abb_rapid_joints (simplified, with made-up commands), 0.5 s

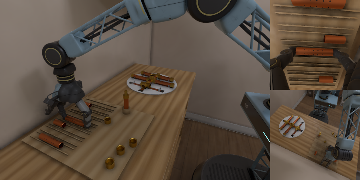R joints -23 53 -14 65 13 63 17, 883 224 33, 1 0 -100, 99 -15 1, 102, tips 0 -65 176, 30 125 157, 0 60 178, -30 121 160. Torso joints 327. Base. Camera 498 631 437, 25 -85 -47, -96 -29 1
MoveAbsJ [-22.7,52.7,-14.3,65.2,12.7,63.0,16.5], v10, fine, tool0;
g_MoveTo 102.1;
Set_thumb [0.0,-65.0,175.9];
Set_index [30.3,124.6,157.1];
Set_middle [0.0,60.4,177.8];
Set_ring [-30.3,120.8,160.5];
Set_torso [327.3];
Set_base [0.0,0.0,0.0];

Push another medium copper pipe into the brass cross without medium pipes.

MoveAbsJ [-22.5,51.7,-14.5,65.7,12.6,63.5,16.6], v20, fine, tool0;
g_MoveTo 84.5;
Set_thumb [0.0,-47.0,175.9];
Set_index [30.3,110.0,168.6];
Set_middle [0.0,32.7,176.0];
Set_ring [-30.3,109.4,168.8];
Set_base [0.1,0.0,0.0];
